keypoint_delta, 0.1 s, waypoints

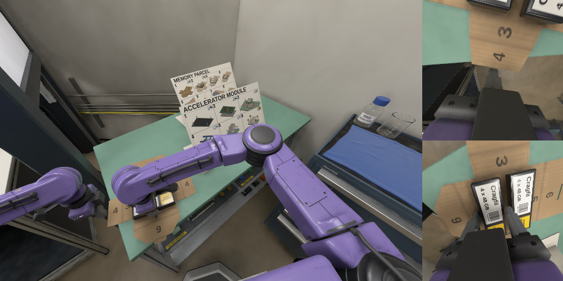R -210 536 223, -8 98 18, -38 -20 90, 59. L -392 559 194, 0 100 0, 40 0 -92, 0. Camera 1426, 0 70 71, 100 0 0

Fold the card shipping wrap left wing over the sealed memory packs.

R501497501493502517494492514 L500501500501500500500500500
